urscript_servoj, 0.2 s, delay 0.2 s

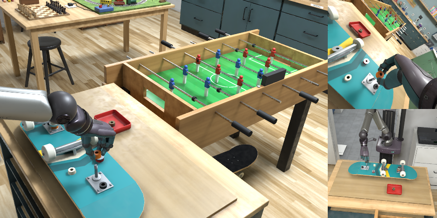R joints 86 29 74 105 -9 36 -33, 505 -134 151, 0 0 -100, 95 30 0, 16, tips 14 31 125, 24 62 126, 5 61 125, -10 43 56, -22 42 51. Torso joints 578. Camera 196 -854 774, 51 69 -52, 82 -57 6
servoj([1.4955, 0.5033, 1.2953, 1.8281, -0.1641, 0.6222, -0.5696])
rq_move(213)
set_thumb([0.014, 0.031, 0.125])
set_index([0.024, 0.062, 0.126])
set_middle([0.005, 0.061, 0.125])
set_ring([-0.010, 0.043, 0.056])
set_little([-0.022, 0.042, 0.051])
set_torso([0.578])

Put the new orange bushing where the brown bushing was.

servoj([1.5257, 0.5020, 1.3124, 1.8375, -0.1566, 0.6315, -0.5848])
rq_move(252)
set_thumb([0.018, 0.049, 0.119])
set_index([0.022, 0.050, 0.122])
set_middle([0.005, 0.054, 0.123])
set_ring([-0.010, 0.044, 0.056])
set_little([-0.021, 0.042, 0.051])
